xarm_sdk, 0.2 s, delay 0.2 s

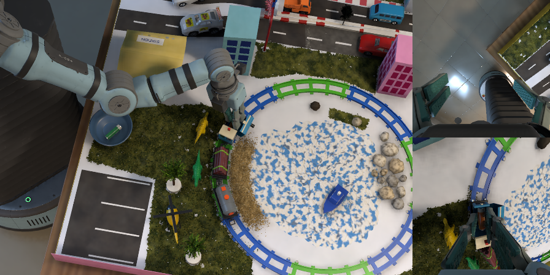R 461 -514 54, 11 -23 -97, 41 -88 25, 17. L 552 212 189, 0 0 -100, 0 -100 0, 120. Camera -81 -1031 1653, 26 29 -92, 81 -58 4
right.set_servo_cartesian([460.9, -514.3, 53.7, 165.4, -0.1, 24.8])
right.set_gripper_position(121)
left.set_servo_cartesian([552.2, 212.1, 189.0, -180.0, 0.0, 0.0])
left.set_gripper_position(850)

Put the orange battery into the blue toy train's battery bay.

right.set_servo_cartesian([460.4, -516.0, 56.3, 166.0, 0.0, 24.8])
left.set_servo_cartesian([552.4, 211.8, 188.9, -180.0, 0.1, 0.0])
